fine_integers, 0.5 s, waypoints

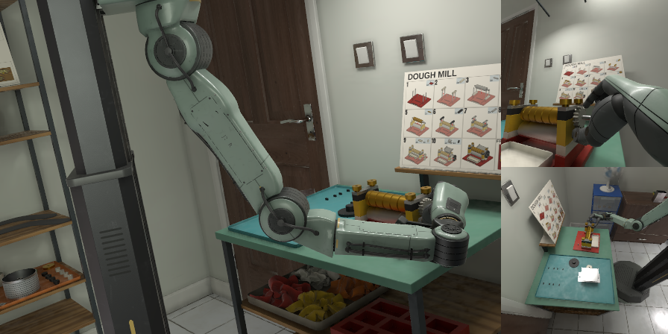R 626 55 864, 11 90 -42, 66 25 71, 34, tips 19 20 148, 20 93 150, 8 52 89, -14 49 79. Base. Camera -1 -1158 1300, 16 97 -20, 97 -19 -16
62614,5482,86427,-9356,-22338,-14891,3373,1934,1975,14832,1986,9268,15011,797,5248,8916,-1357,4854,7936,0,0,0

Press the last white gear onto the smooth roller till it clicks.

63994,2278,87397,-9356,-22339,-14893,3374,1930,1901,14832,1989,9272,15009,798,5267,8892,-1356,4849,7939,6,0,-6
